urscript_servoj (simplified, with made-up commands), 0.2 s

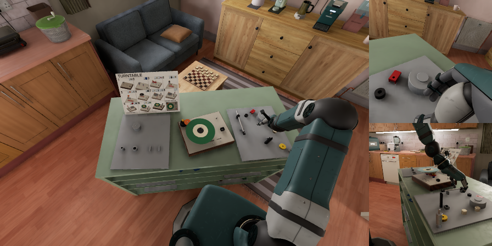R joints -3 60 94 -12 40, 691 70 90, 11 40 -91, 88 -47 -9, 36, tips 15 22 125, 24 72 126, 7 72 126. Torso joints 806. Base. Head 32 58. Camera -1 210 903, 45 28 -85, 53 -85 0
servoj([-0.0583, 1.0472, 1.6407, -0.2144, 0.7025])
rq_move(160)
set_thumb([0.015, 0.022, 0.125])
set_index([0.024, 0.072, 0.126])
set_middle([0.007, 0.072, 0.126])
set_torso([0.806])
set_base([0.000, 0.000, 0.0000])
set_head([0.5584, 1.0118])

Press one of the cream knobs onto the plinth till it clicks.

servoj([-0.0331, 1.1049, 1.5087, -0.1391, 0.5291])
set_thumb([0.015, 0.021, 0.125])
set_head([0.5613, 1.0122])
